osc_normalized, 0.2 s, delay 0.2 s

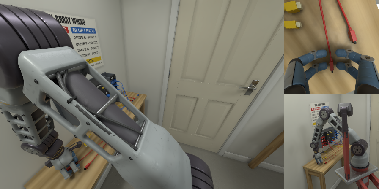R 703 234 823, 1 -13 -99, -100 -1 0, 19, tips 18 -18 131, 18 17 131, -18 19 130, -18 -19 131. Base. Camera 277 132 1414, 65 -56 -51, -65 -76 0

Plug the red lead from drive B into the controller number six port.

[-0.001, 0.051, 0.067, 0.019, 0.002, 0.000, 0.69, 0.000, 0.000, 0.000, 0.000, 0.000, 0.000, 0.000, 0.000, 0.000, 0.000, 0.000, 0.000, 0.000, 0.000, 0.000]
